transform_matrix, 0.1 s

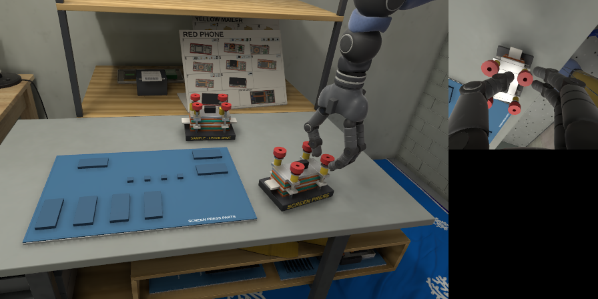R 530 -321 123, 1 0 -100, -100 -4 -1, 36, tips 0 -30 177, 15 28 178, -15 28 178. Base. Camera 170 296 522, 66 -54 -52, -60 -80 7
matrix: 0.039 -0.999 0.005 0.530 -0.999 -0.039 0.001 -0.321 -0.001 -0.005 -1.000 0.123; gripper: 0.036; thumb: 0.000 -0.030 0.177; index: 0.015 0.028 0.178; middle: -0.015 0.028 0.178
base: 0.000 0.000 0.000

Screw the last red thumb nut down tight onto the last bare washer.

matrix: 0.446 -0.895 0.005 0.530 -0.895 -0.446 0.000 -0.320 0.003 -0.005 -1.000 0.123; index: 0.015 0.029 0.178; middle: -0.015 0.029 0.178
